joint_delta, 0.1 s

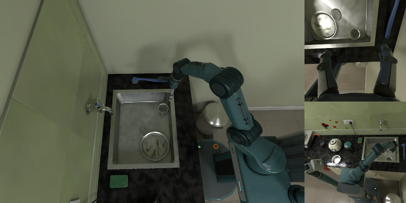R joints 46 5 41 88 11 45 32, 433 -395 375, 17 0 -99, 0 -100 0, 106, tips 0 -64 122, 10 62 123, -10 62 123. Torso joints 807. Camera 549 63 1256, -2 -40 -92, -100 2 1

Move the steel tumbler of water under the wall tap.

R501498495498498507503500t500500500i500500500m500500500 T475
